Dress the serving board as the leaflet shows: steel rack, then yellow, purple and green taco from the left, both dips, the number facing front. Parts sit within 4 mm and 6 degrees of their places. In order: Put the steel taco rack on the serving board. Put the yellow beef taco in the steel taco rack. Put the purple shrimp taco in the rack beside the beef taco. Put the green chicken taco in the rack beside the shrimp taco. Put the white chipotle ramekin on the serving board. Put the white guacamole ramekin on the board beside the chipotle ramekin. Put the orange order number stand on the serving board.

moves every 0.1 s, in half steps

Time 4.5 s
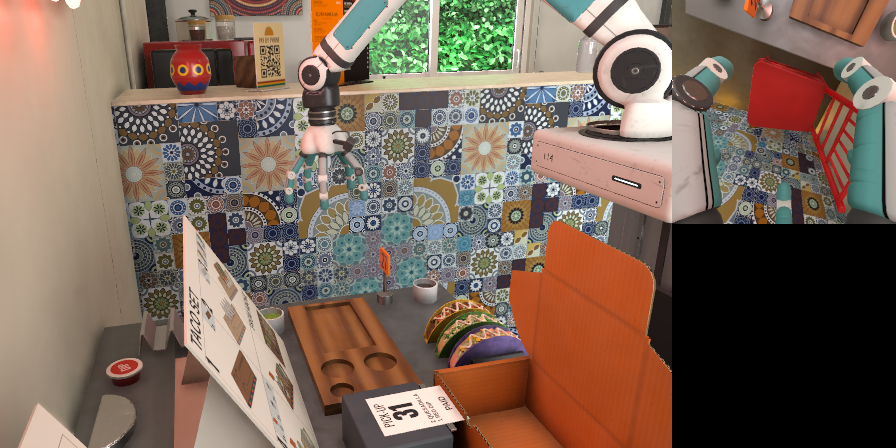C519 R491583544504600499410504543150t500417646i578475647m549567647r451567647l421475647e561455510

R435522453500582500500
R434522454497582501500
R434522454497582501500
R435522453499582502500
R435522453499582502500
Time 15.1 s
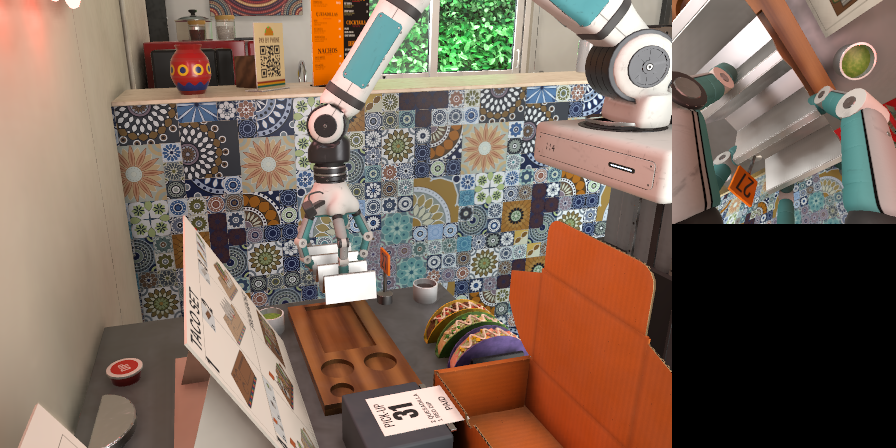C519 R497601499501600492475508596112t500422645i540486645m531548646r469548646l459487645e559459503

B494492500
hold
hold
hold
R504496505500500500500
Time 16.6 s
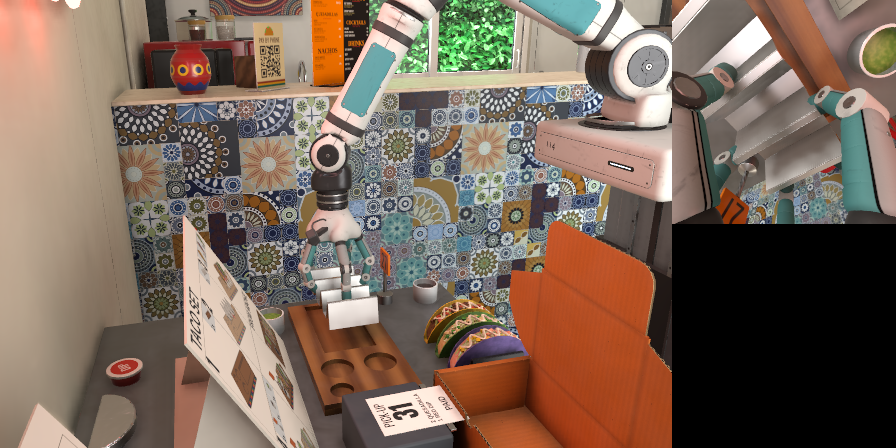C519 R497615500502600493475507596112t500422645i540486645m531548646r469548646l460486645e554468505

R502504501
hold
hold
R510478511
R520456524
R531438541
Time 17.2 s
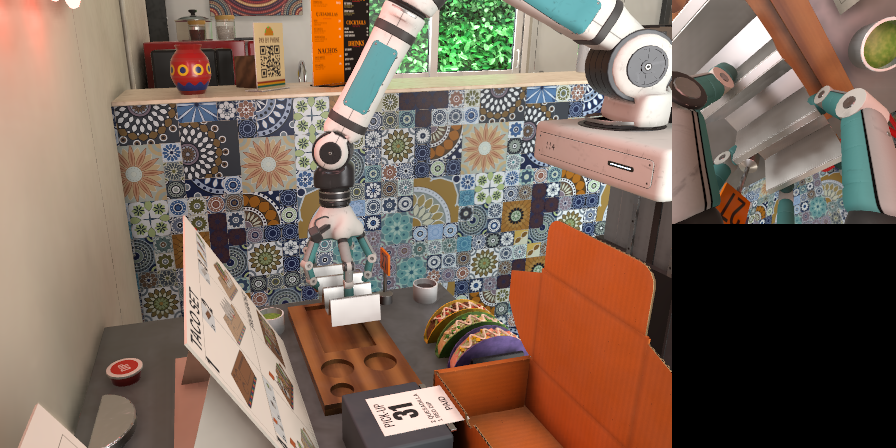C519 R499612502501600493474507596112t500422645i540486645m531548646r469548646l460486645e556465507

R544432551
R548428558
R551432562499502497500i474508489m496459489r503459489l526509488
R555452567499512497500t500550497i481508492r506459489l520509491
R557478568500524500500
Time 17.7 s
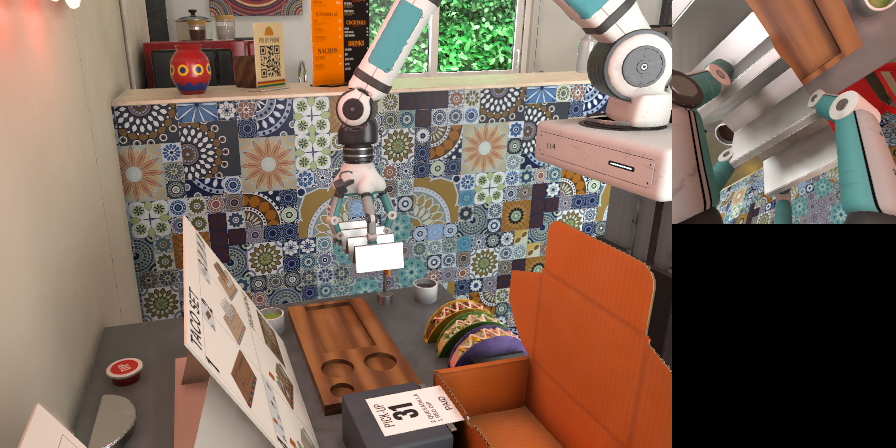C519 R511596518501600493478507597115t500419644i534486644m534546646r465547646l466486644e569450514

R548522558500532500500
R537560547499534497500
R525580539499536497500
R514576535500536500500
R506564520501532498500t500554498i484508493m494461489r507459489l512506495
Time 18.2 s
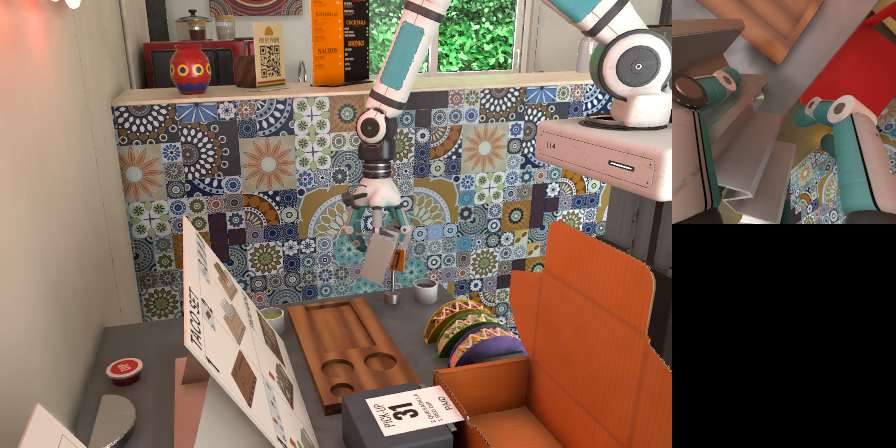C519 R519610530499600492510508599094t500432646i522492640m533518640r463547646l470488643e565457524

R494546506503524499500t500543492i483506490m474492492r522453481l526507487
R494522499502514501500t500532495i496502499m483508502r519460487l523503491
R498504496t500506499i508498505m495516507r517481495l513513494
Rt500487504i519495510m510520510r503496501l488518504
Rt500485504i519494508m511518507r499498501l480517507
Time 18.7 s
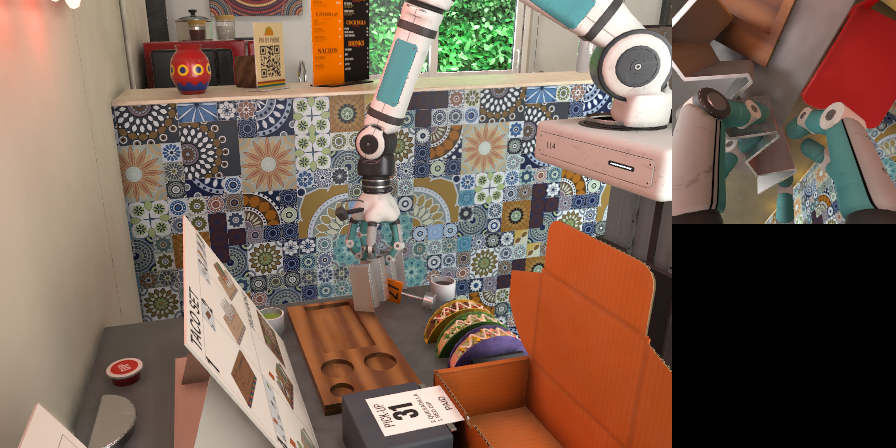C519 R518616531499600492521508597059t500461644i520493640m518524642r477537645l480478640e561461525

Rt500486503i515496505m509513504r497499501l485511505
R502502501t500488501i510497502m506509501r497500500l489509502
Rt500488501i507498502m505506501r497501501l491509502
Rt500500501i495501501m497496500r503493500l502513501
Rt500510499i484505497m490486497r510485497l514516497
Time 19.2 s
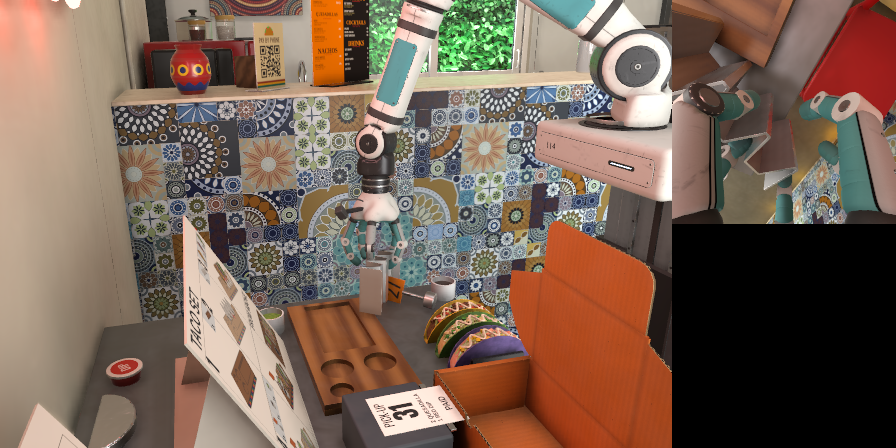C519 R518616531499600492522508597080t500450646i536488645m528538646r473539646l465479645e561461525

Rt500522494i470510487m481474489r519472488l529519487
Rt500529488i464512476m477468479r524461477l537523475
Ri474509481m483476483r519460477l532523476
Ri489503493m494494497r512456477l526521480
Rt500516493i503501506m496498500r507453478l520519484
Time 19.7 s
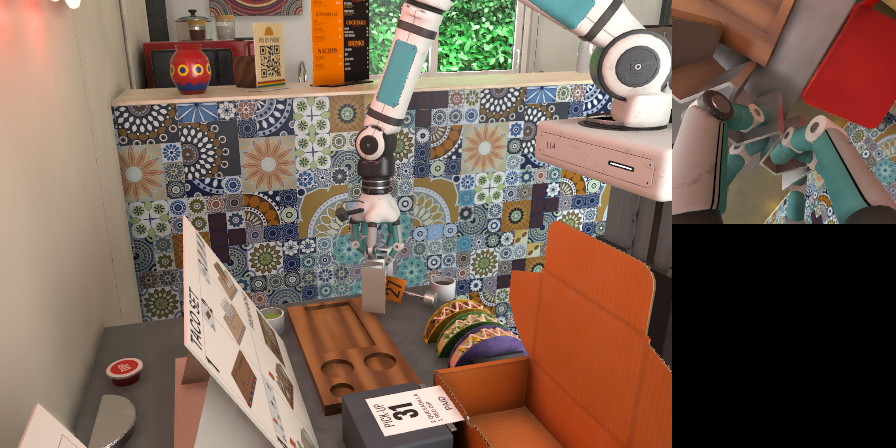C519 R519616531499600493521507597041t500467642i495500624m507507633r492543644l484485641e561462525

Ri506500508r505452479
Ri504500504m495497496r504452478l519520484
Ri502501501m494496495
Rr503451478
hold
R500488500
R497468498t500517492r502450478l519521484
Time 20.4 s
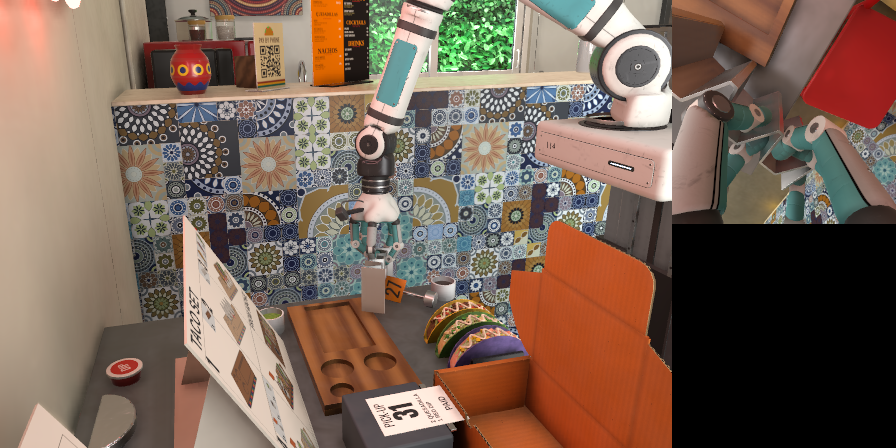C519 R518616531499600493521507597042t500467643i497499628m508507635r491542644l484485641e561461524

R489450491502494501500
R480438483503482502500m495496495r501449477l519522483
R469446467504474500500
R458464450503472499500t501517492r499448477
R453484440503470499500
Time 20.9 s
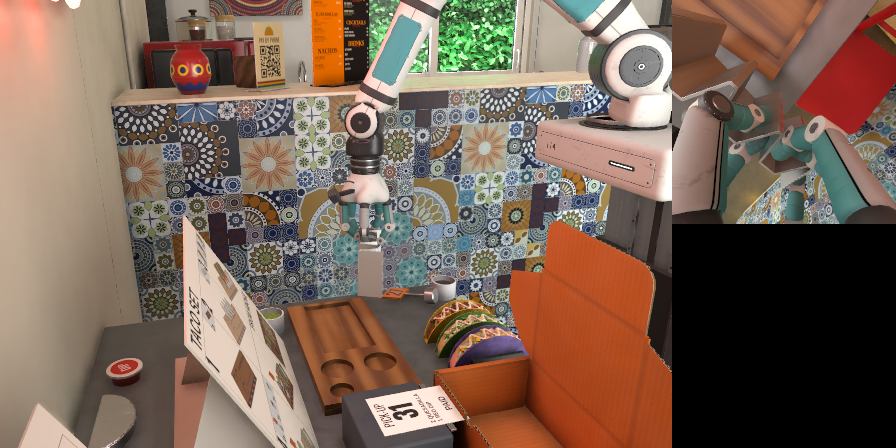C519 R511603524499600496505504600041t500467643i496499628m507507634r490542644l484485641e565455517

R452496437504470500500
R452500437503470502500t501517491r498447476l519523483
R452498437503470502500
R452498437503470502500t501518492i503501503r496446476l519524483
R450500436503470502500
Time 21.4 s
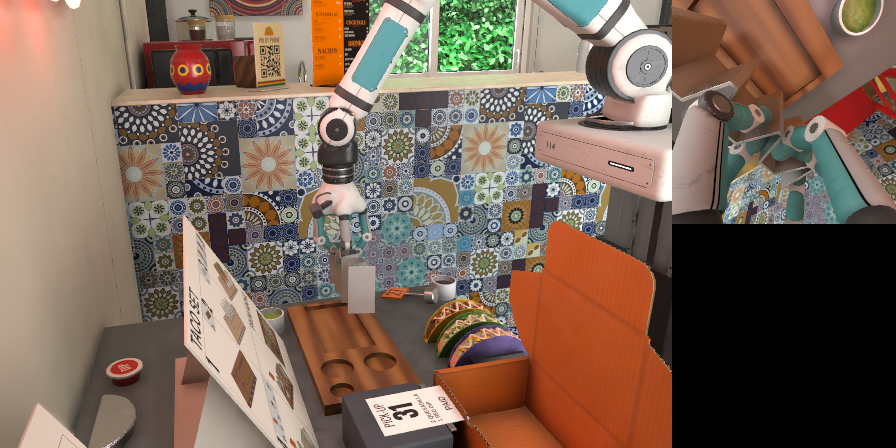C519 R499603509499600500479500598041t500467642i496499628m507507634r491542644l484485641e560460507

R452502437501470503500t501517492r495445476
R452500437501470503500
R451498439502470504500t501517492i504501503l518524484
R452498437502470504500t501516492r494446477l517524484
R456500442502474504500
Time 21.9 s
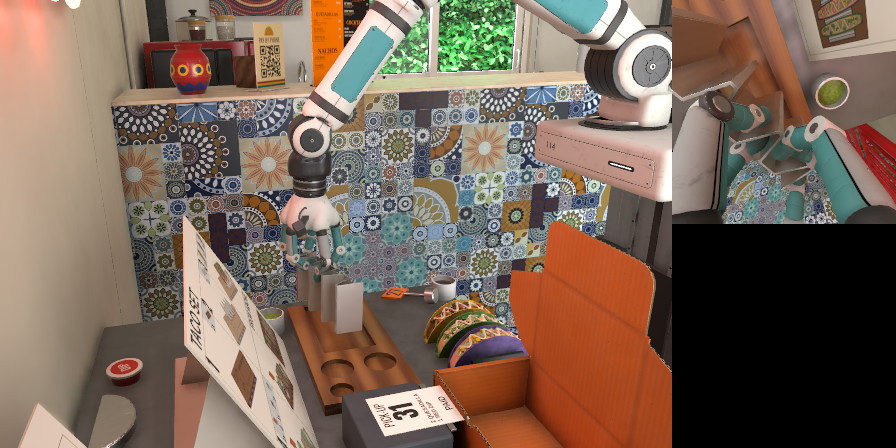C519 R484604490496600503450496587041t500467643i497499628m507507634r490542644l484485642e555467497

R462500451502478504500t501516493i505501504l516524486
R475498468501484503500t501516493m495496495
R490496486t501515493l515524486
Rt501515493r494447478
Rt501515493l514524487
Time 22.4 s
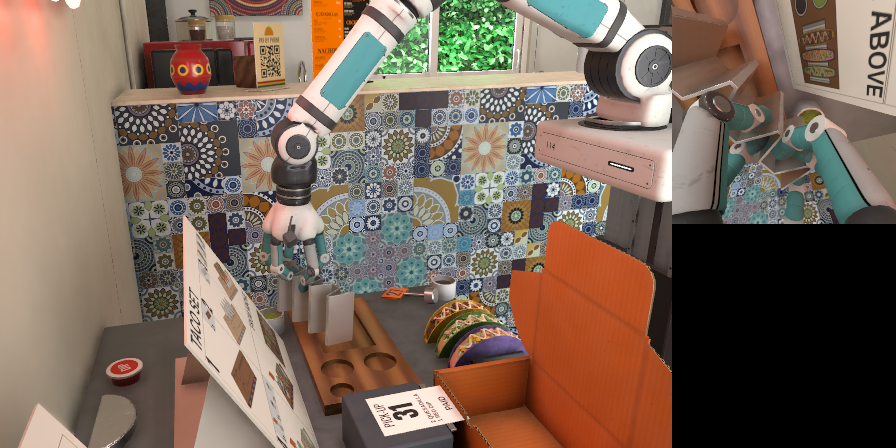C519 R478605482494600504441494580041t500467643i497498628m507507634r490542644l484485642e554471493

Rt501515493i505501504m495496494r494448479
Rt501514493l513524487
R502496504498500499500t501514493l513524488
R506496506496498500500t501514494
R508494510492496502500t501515493r494447478l513525487
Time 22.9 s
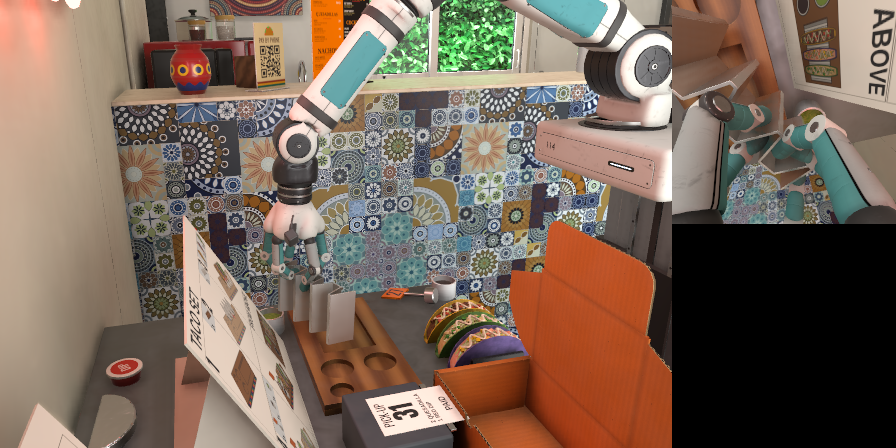C519 R479605483494600502440495580041t500467643i497498629m507507633r490542644l484485642e554470494

R511494512489496507500t501515493i504501503m495495494l514525487
R514494511485498512500t501515493l513525487
R516496512485500517500t502515493
R517498515484500518500t502515493i504502503
R516500512484500518500t502515493
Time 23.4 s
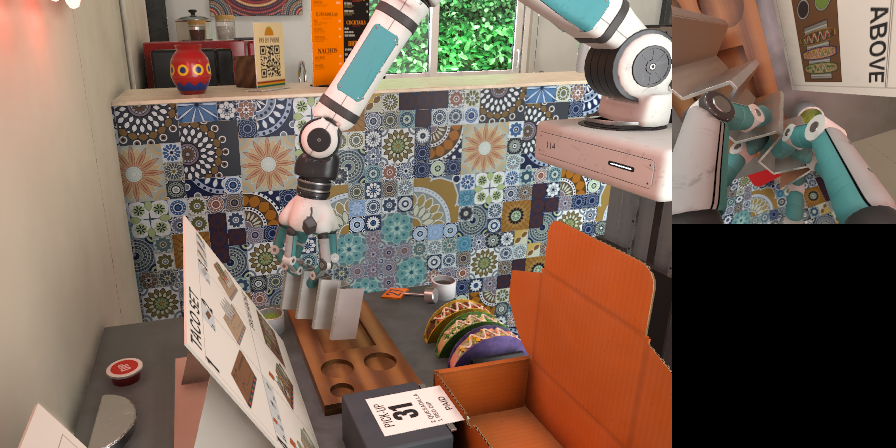C519 R482604485481597489439497579041t500467643i497498629m507507633r490542644l484485642e557464499

R514500511485500517500t502515493
R514502511489500514500t502515493
R513502510490500513500t502515493l512526488
R511502509491500511500t502515493
R512502507491500511500t502515493
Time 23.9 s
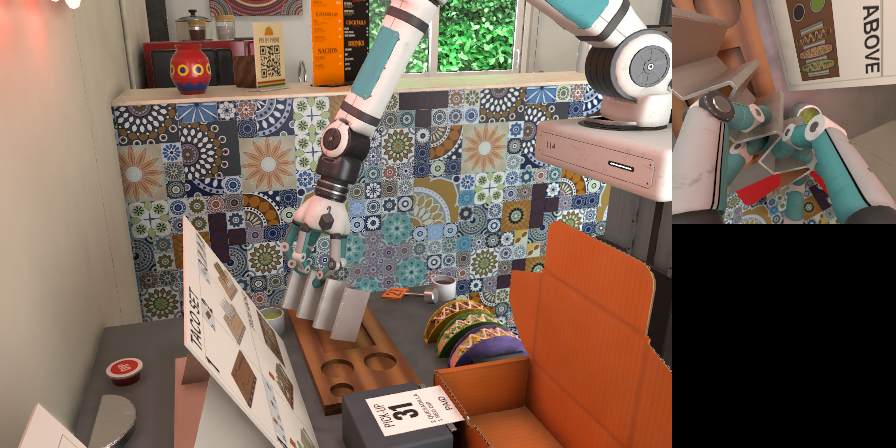C519 R484605488469593480440497580041t500467643i497498629m507507633r490542644l484485642e559461503

R512502507489500510500t502515493m494495494
R511502509489500510500t502515493
R511502509490500513500t502514493
R514504508490500513500t502514493
R515506510489500514500t502514493
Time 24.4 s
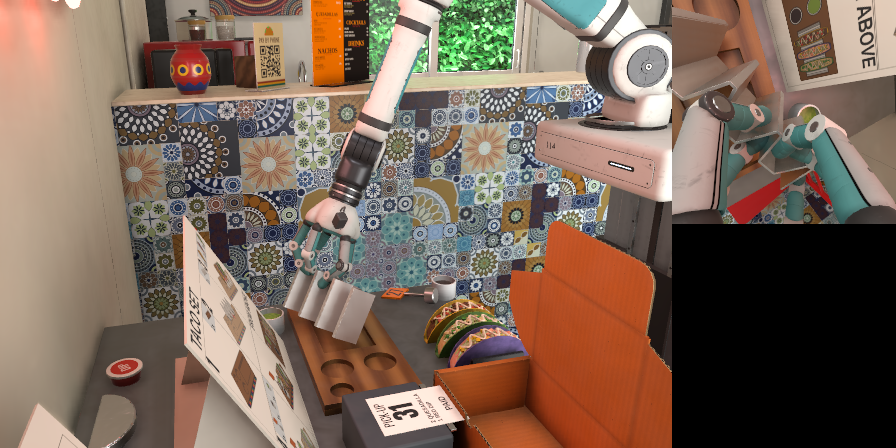C519 R487607489459587472440498580041t500467643i497498629m507507633r490542644l484485642e559461506

R514508511485500517500t502515493m494494493
R515510514484500518500t502515493
R515510514486500519500t502515493
R516510512486500519500t502515493
R515510510487500518500t502514493l511526488
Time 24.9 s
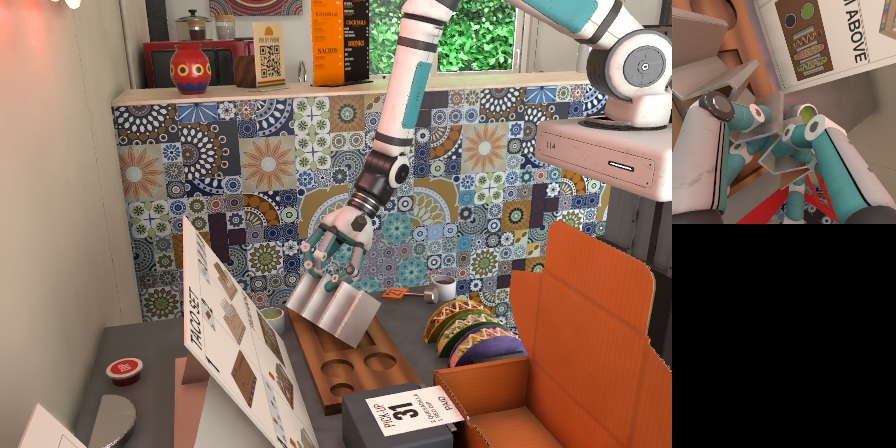C519 R490610492446574461441498581041t500467643i497498629m506507633r490542644l484485642e556466513

R513508510489500514500t502514493
R507506507492500509500t502514493
R505504503494500506500t502515493l511527488
R504502500t502515493
Rt502515493
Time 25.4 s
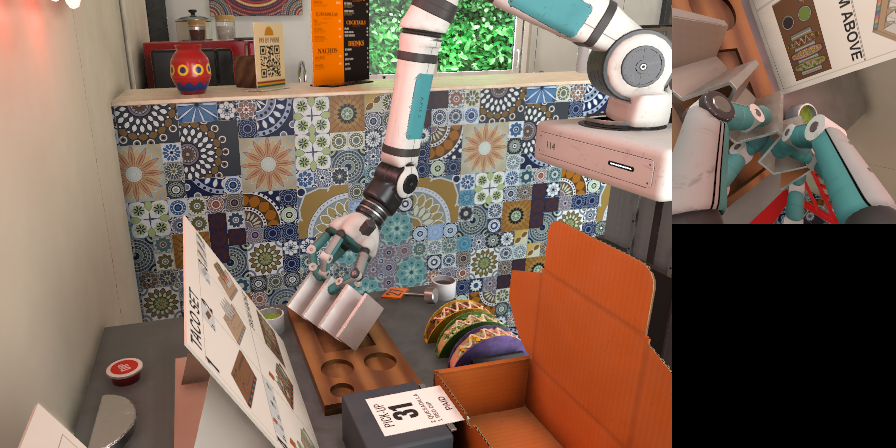C519 R491612493441569458441499581041t500467643i497498629m506507633r490542644l483485642e553470516

Rt502514493
Rt502514493
R502498501500500500500t501512494i503502502m495495494r499451480l513520489
Rt501505498i501501501m498498498r504474493l506506497
Rt500501500i501500500m500501500r500500501l500501500
Rt500501500r501502500l500501500
Rt500501500i502500501m500501500r500501500l499502500
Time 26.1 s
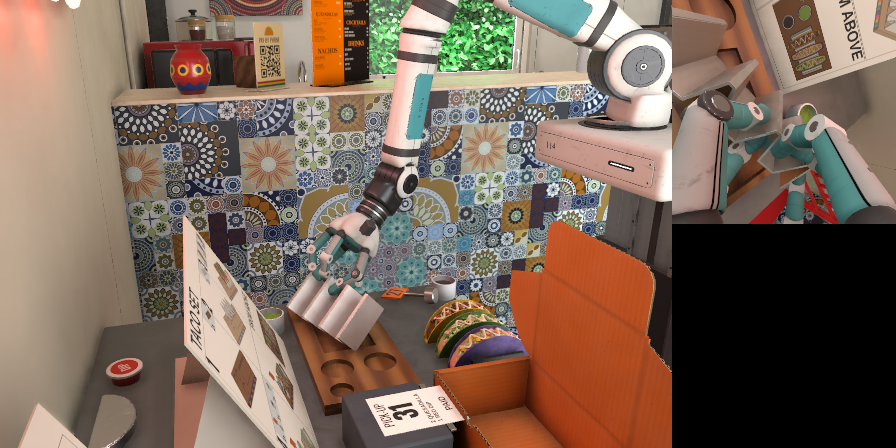C519 R491612493441569458441498581045t500465644i497497628m507508633r490544645l482483643e553470516

Rt500500499m501500500r499500499
Rt500497500i506499504m503504502r497499500l496501500
Rt500491501i515496508m507510505r494502500l489500501
Rt500486502i528493513m514521509r486502501l478497502
Rt500485503i535491513m516524510r479502501l470496502
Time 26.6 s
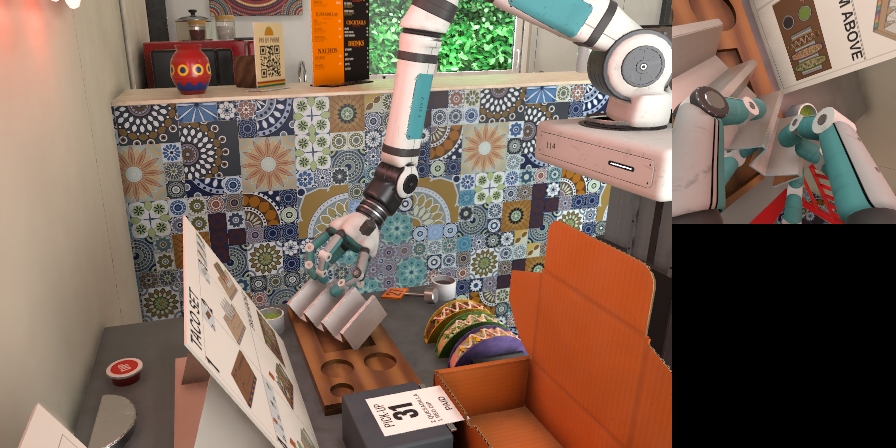C519 R491612493441569458441499581062t500457645i512494637m514518639r482546645l470483644e553470516

Rt500487502i535491509m515522507r483503501l469497500
Ri525493505m510515504r492501501l476500499
Rt500497500i515496501r499499500l485502498
Ri507498500m503504500r501497500l493503499
Rt500502500m502502500l500503500
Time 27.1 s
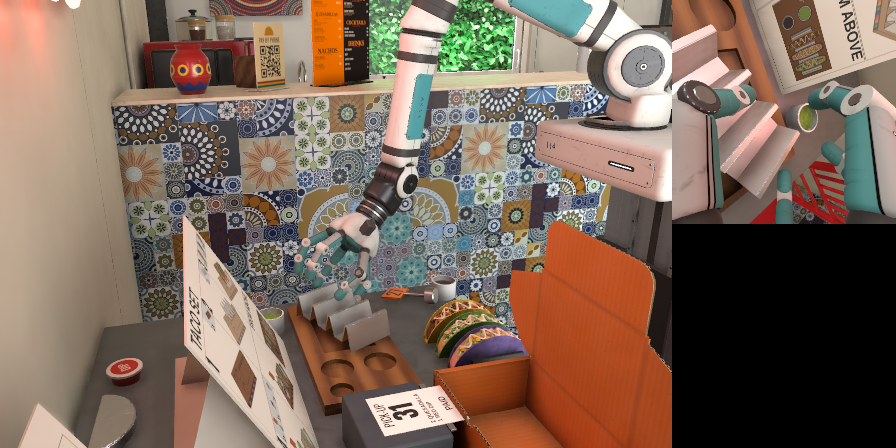C519 R491612493441569458441499581093t500444646i548484646m530541646r467546646l435482644e553470516

Rr501497500l505502501
Rt500502500r502497500l508503502
Rl510503502
Rt500498500i504499501m502503500r499501500l508501502
Rt500494500i507498500m504506500r496505500l504499501
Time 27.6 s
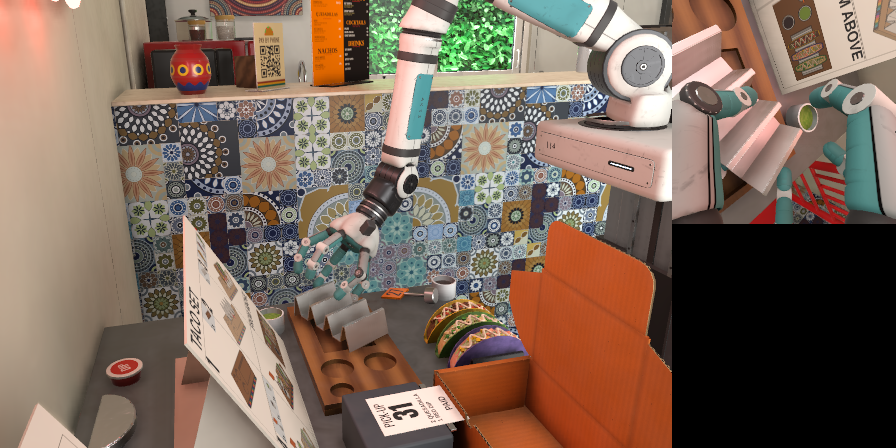C519 R491612493441569458441499581091t500446646i550483646m531543646r469544646l441484646e553470516

Rt500491500i509497500m506508500r493509500l499497500
Rt500490500i510497500m506509500r493509500l494496500
Rt500492500i508497500m505507500l493495500
Rr498503500l495496500
hold
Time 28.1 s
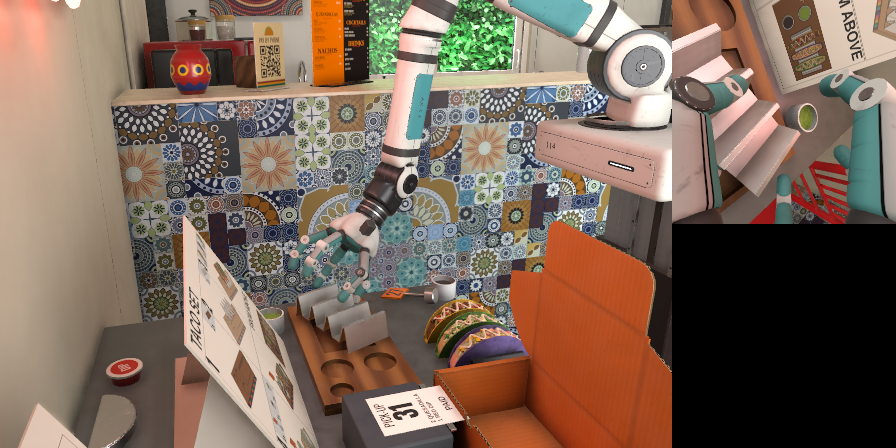C519 R491612493441569458441499581117t500433647i563479647m539554647r461554647l434479647e553470516

Ri501500500
hold
Rl502500500
hold
Rl503500500
hold
Rt500499500i502500500m501501500r499501500
R502500501t500497500i503499500m502503500r498503500l500499500
R503504502
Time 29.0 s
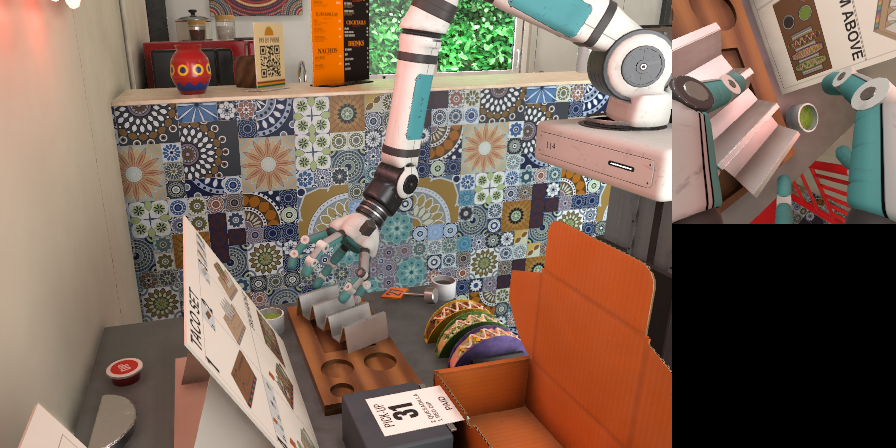C519 R491612493441569458441499581122t500431647i565479647m541556647r460556647l434478647e553470516

R512504507
R522500514
R529496518
R531494519l499501500
R522490514502500497500
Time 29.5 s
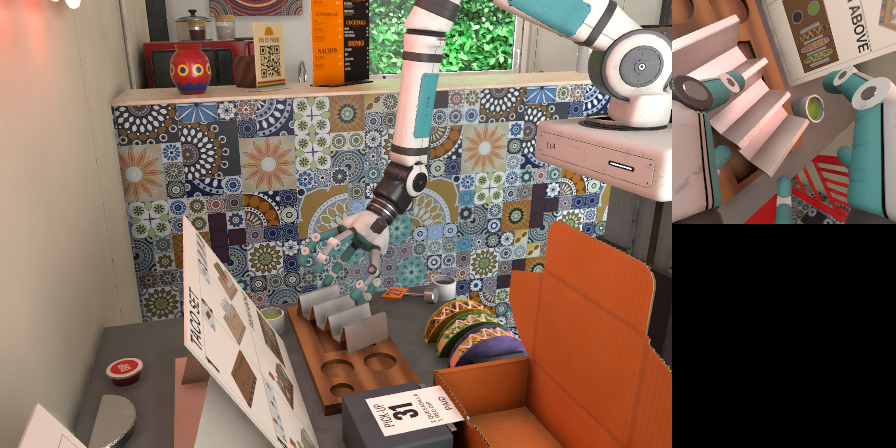C519 R497612497441569458441499581124t500430647i566479647m541557647r459557647l434478647e554469519

R510486506506500490500
R502482501508500484500t500496500i504499500m502503500r498503500l496499500
R501480498510500480500t500493500i507498500m504506500r496506500l493498500
R501482498511500479500t500490500i510497500m506508500r494508500l491497500
R499482497513500480500t500491500i510497500m506508500r494508500l491497500
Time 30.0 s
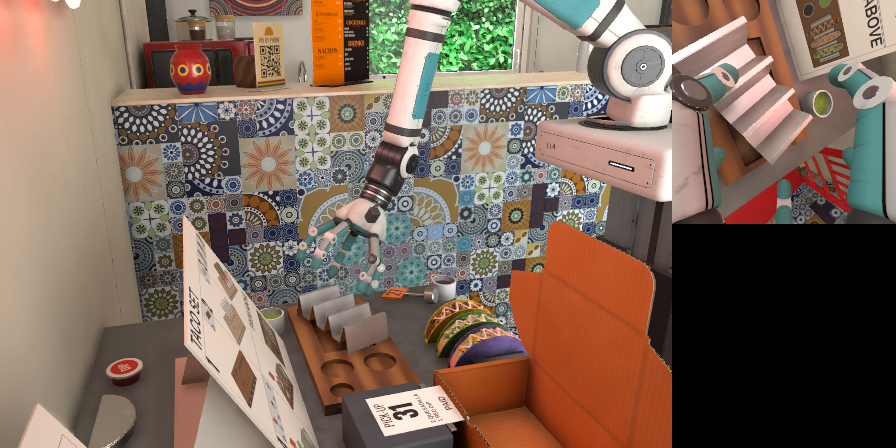C519 R497608497453581464441501581141t500421647i574476647m546564647r454564647l426476647e559462516

R499484497513500480500i506498500
R499486494511500479500
R498490496510500480500
R496492495511500483500
R496494495510500485500
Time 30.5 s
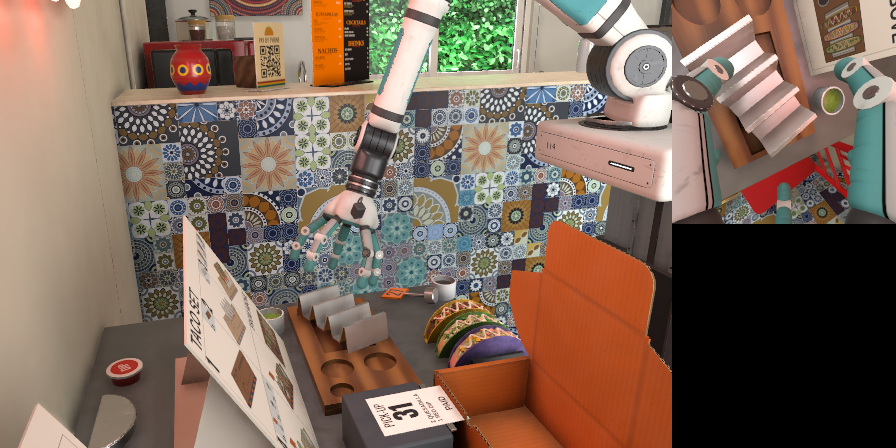C519 R497606496468591473441503581151t500417647i579475647m549568647r451568647l421474647e562457511

R496496495508500484500
R496498495509500482500
R497498493509500482500
R497500493509500482500
R495504492511500479500
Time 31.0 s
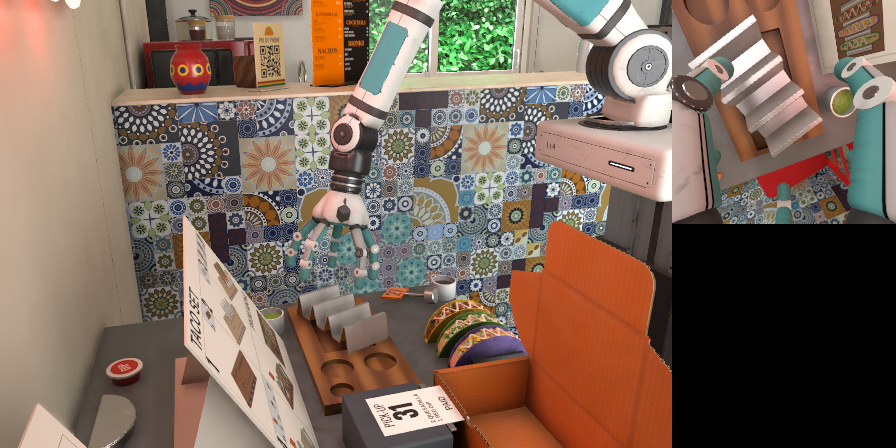C519 R495606494483597481442506581151t500417647i579475647m549568647r451568647l421474647e561459507

R493508493515500476500
R493512493516500475500
R493514496515502476500
R497514498511502483500
R500510500507500488500
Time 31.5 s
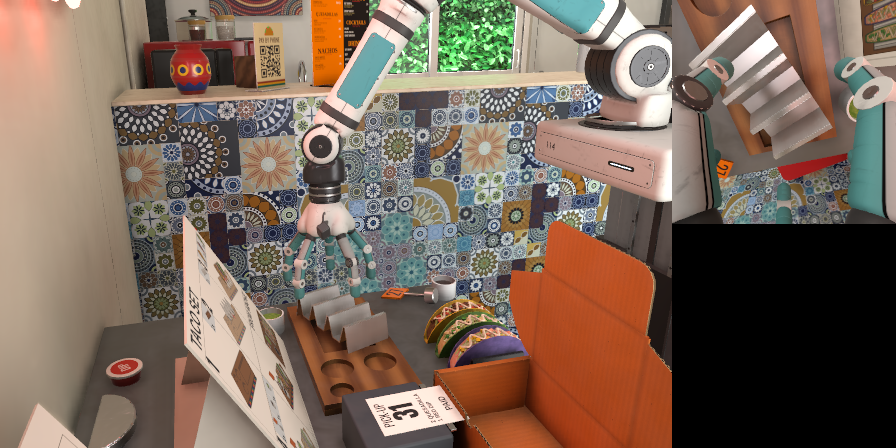C519 R494610493503600493443508582151t500417647i579475647m549568647r451568647l421474647e555466502

R500504500
hold
R502498501
hold
R502502501
R502520501498500499500
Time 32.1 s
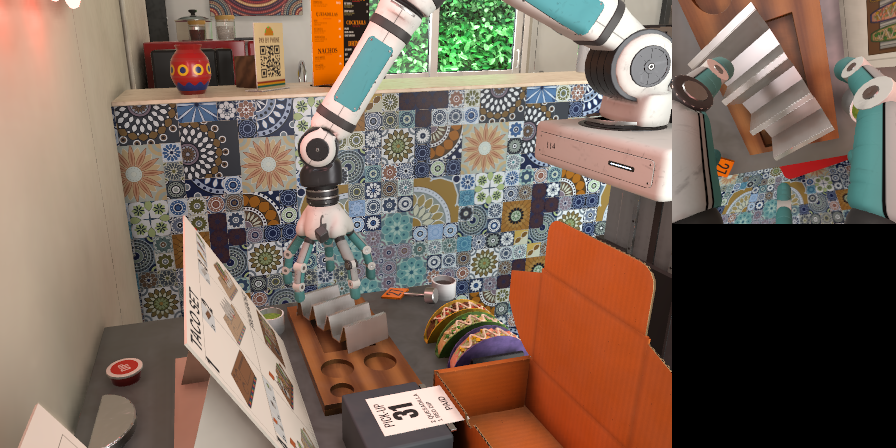C519 R494611493504600494443508582151t500417647i579475647m549568647r451568647l421474647e554468501

R503538499
R503544499498502499500
R500540500500502500500
R502534501
R503526502
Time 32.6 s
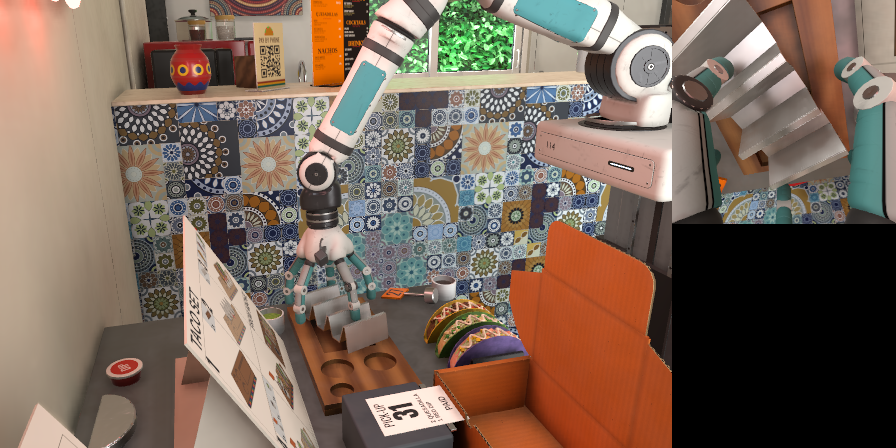C519 R494622493506600493444509582151t500417647i579475647m549568647r451568647l421474647e550475501

R502512501
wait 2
Rt500504500i498500500m499499500r501499500l502500500
Rt500507500i495502500m497496500r503496500l505502500
Rt500510500i492503500m495493500r505493500l508503500
Rt500509500i491503500m494492500r506492500l509503500
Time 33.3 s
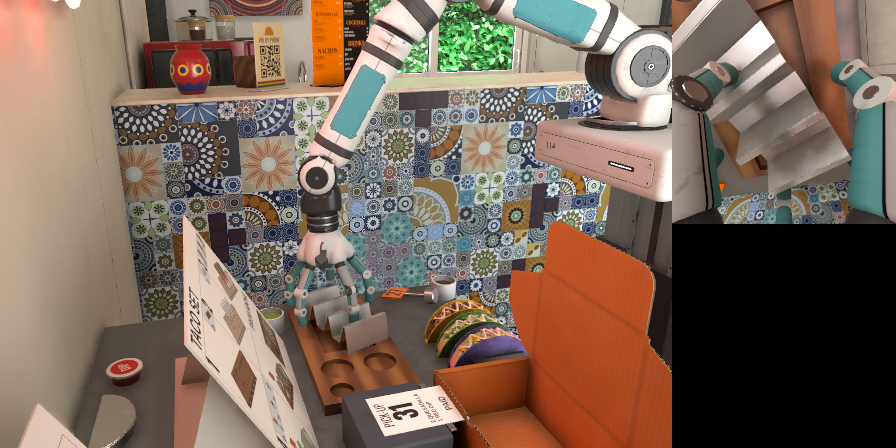C519 R494623493505600493444509582139t500424647i574476647m546563647r454563647l426476647e549477501

Rt500495500i490503500m494491500r506492500l510503500
Ri489503500m494491500r506491500l510503500
Ri489503500m500501500r499501500l511503500
Ri489503500m502503500l511503500
Rt500505500i499500500m499498500r501498500l501500500
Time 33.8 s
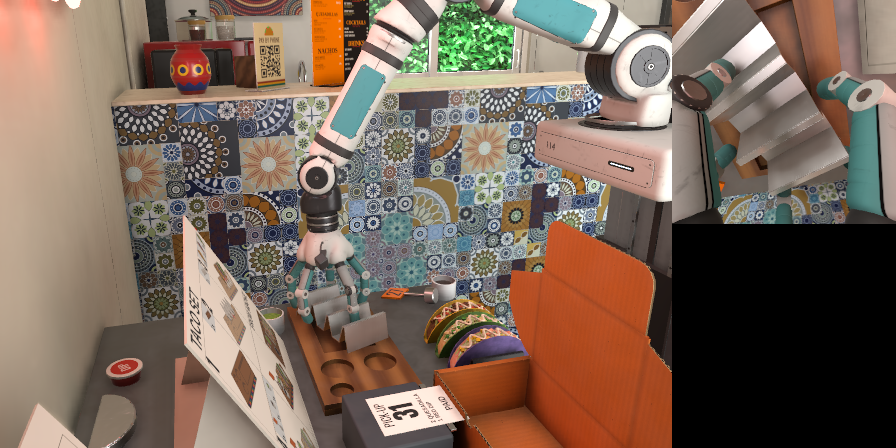C519 R494623493505600493444509582133t500419647i558481647m542558647r458558647l442481647e549477501

Rt500521501i482506498m485479498r516478498l517506498
Rt500507500i498501500m500499500r500500499l502501500
Rt500504500i498501500m502503500r497503500l503501500
Rt500519500i486504498m490485499r509485499l513504498
Rt500532498i467510490m477466492r524466493l533510490
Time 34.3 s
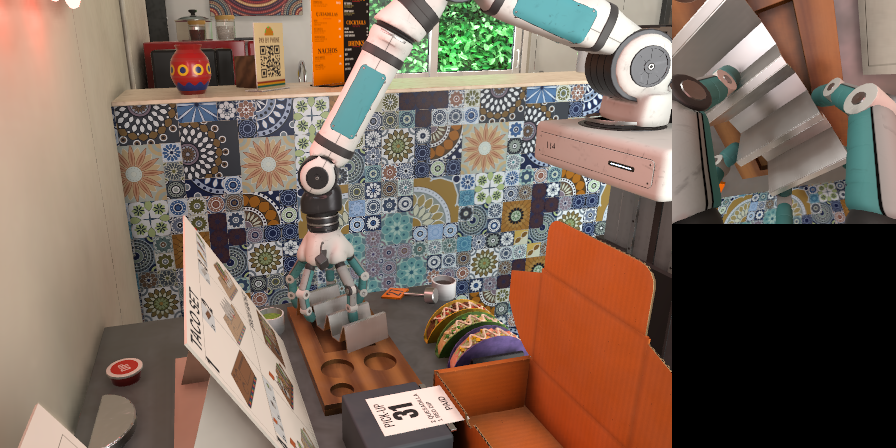C519 R494623493505600493444509582122t500426646i551484646m538554647r461554647l449484646e549477501

Rt500543494i455513481m469454483r532456484l544514481
Rt500546494i466507486m474458485r526460486l535508486
Rt500544495i470507488m479460487r519461488l531507487
Ri471506488m482459487r514462489
Rm483459487r513461489
hold
Rm484458487r512461489l530509487
R502496501m485458487r511461489
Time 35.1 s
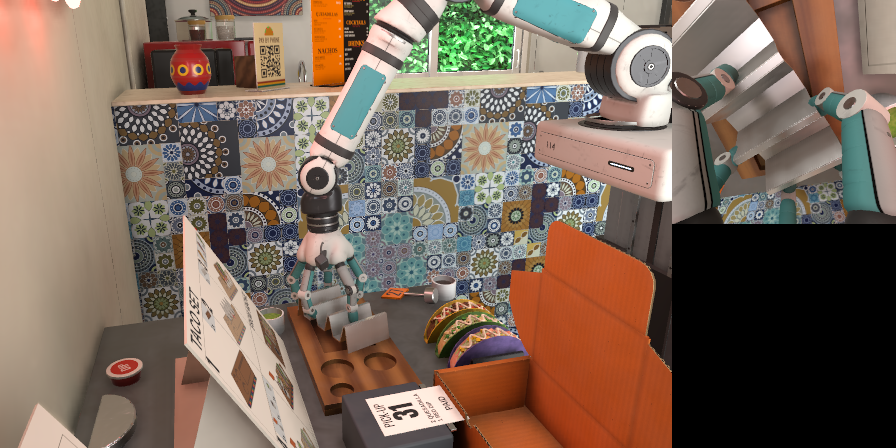C519 R494623493505600493444508582111t500423645i540488645m530549646r472549645l459487645e549477501

R502492501
R502486501498502499500m486458488r509460490
R502482504498514499500
R504484505500526500500m488458488r508460489l530510487
R507486507500530500500
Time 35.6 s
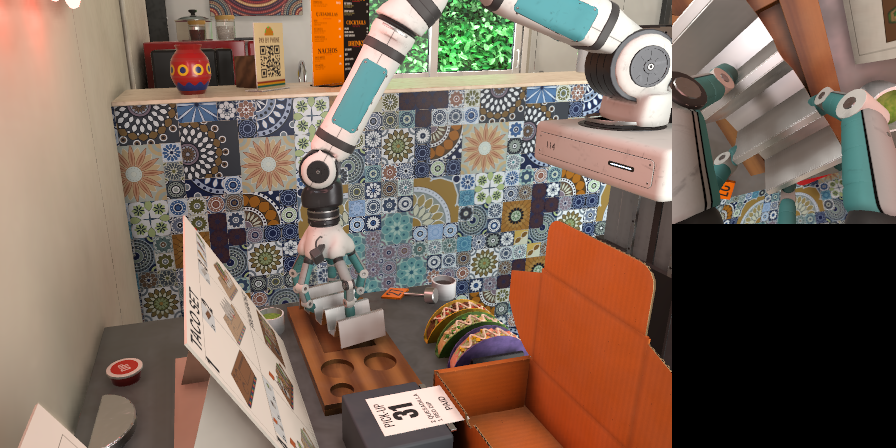C519 R494620493504600493455508589111t500423645i540487645m530549646r472548645l459487645e550474502

R508488510500532500500m490458488r506460490
R507492511498532499500
R510498511498528499500i470507488m491458488r505459490l530511487
R506498509500516500500
Rm492458488r503459490
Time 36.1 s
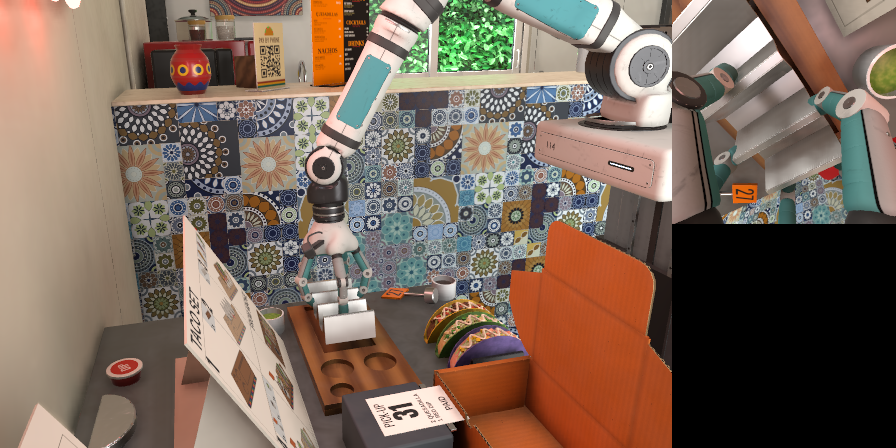C519 R496619495503600492476509597111t500422645i540487645m530548646r472548646l459486645e551472503

hold
Rm494457488r502459489l531512486
R502500501
R499508502i470508487m495457488r500458489
R498518503500498500500
R498524503
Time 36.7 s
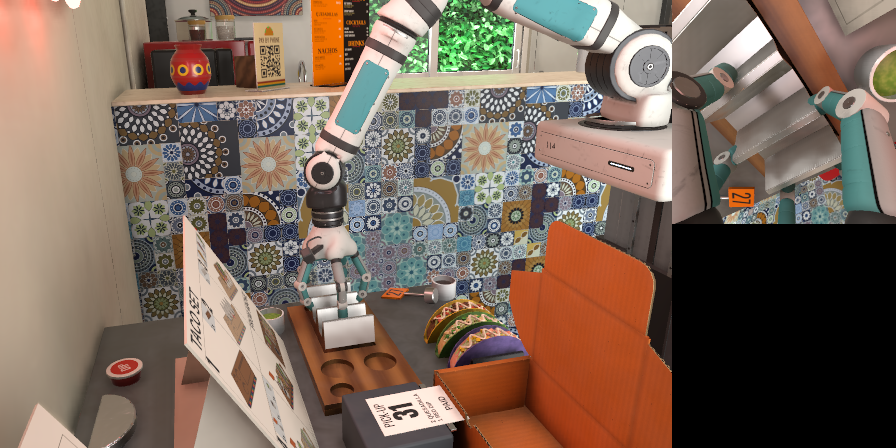C519 R495621496503600492475508596111t500422645i540487645m531548646r471547646l459486645e550474503

R501524503m497457488r498458489l531513486
R502514501
R502502501
Rm498457488r497458489
hold
R502500501500500500500t500542499i472507489m498463492r495462493l528512488
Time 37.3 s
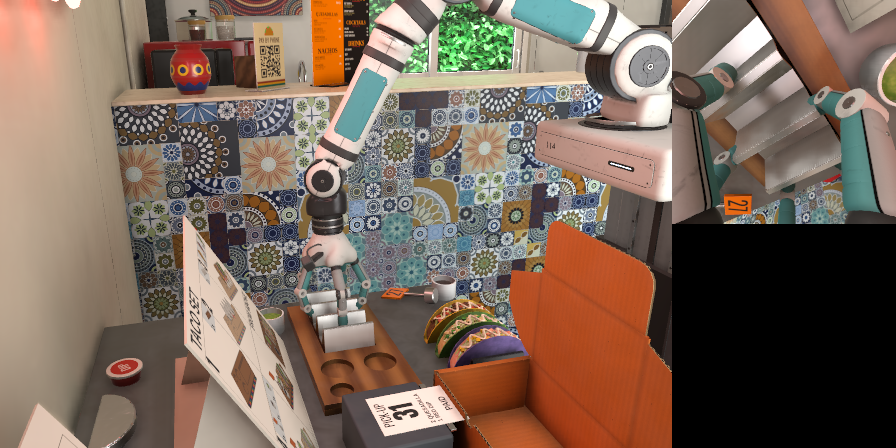C519 R495625496503600493475508596111t500422645i540486645m531548646r471547646l459486645e549477503

Rt500532501i485503498m501469495r497471496l515508498
Rt500517505i519493507m509488503r490489503l480496506
Rt500495503i549484499m514512504r484516504l446484497
Rt500488501i561481489m518521501r478524500l434479484
Rt500492500i551484480r486520498l451483480
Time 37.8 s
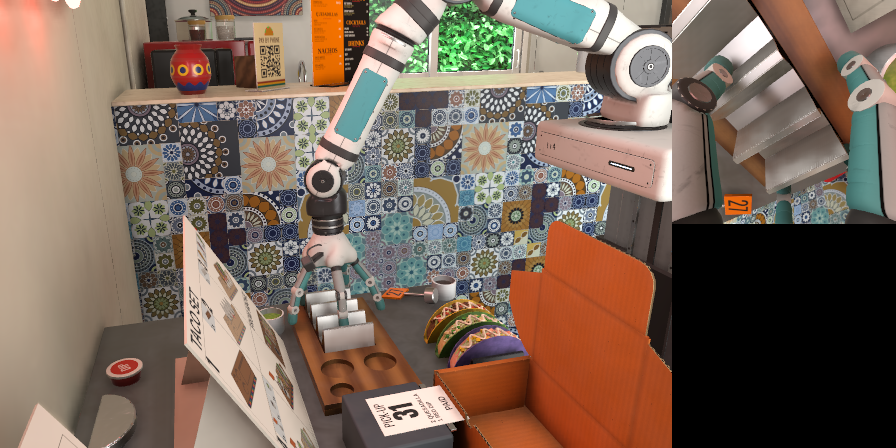C519 R495625496503600493475508596147t500413647i592469644m546562649r453565649l403468641e549477503

Rt500495499m507513497r491512496
Rt500499500i513496489m505508498l491497493
Rt500498500r497503499
Rt500498500i503499497l497499497
R502494501t500500499i502500498
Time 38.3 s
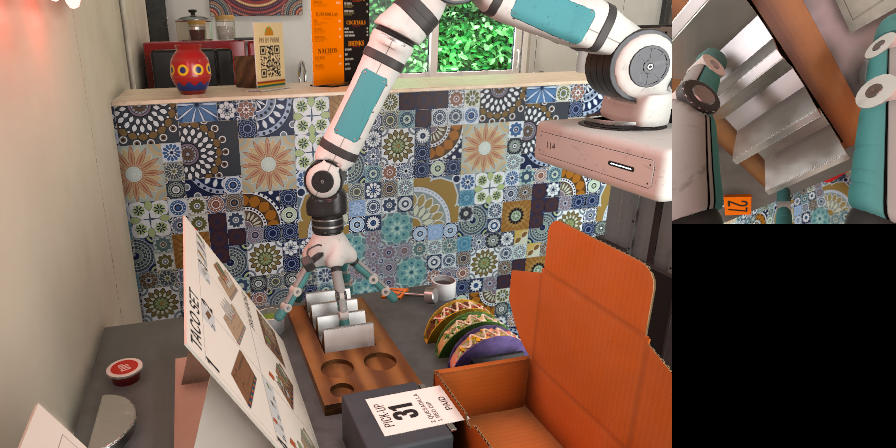C519 R495625496503600493475508596158t500409647i609464632m553573647r447573646l388463630e549477503

R501480503t500501500
R501466503
R500456504i502499498
R505456503t500503500i505498495m499498500r502498500
R512462500t500507500m497495500r504495500
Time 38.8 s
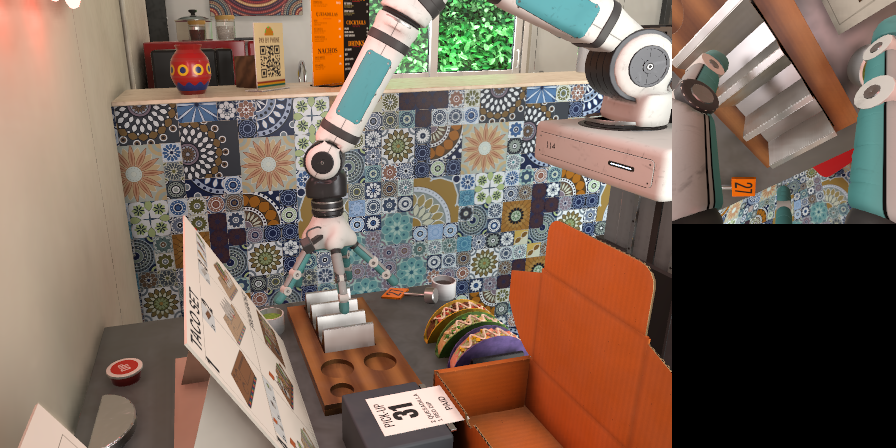C519 R495616496503600493475508596158t500412647i608465633m552572647r448571647l387463629e552471503

R518472497t500509500m495493500r505493500
R525480494502500501500t500510500m494492500r506492500
R530484493t500509500m494492500r506492500
R533486492t500507500m494492500r506492500
R533488492t500505500m494492500r506492500
